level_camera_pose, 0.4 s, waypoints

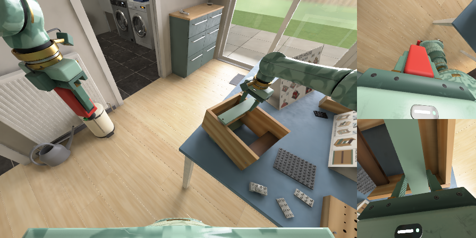R 327 451 465, -3 100 6, -55 -6 83, 49. L -273 258 273, 2 100 1, 96 -2 -26, 42. Base. Head 0 50. Camera 635, 0 77 64, 100 0 0
R582613366497600506445494583049 L432564318502600501596498474042 B500500500 E500500

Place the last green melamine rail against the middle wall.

R582614366497600506445494583039 L432564318502600501596498474032
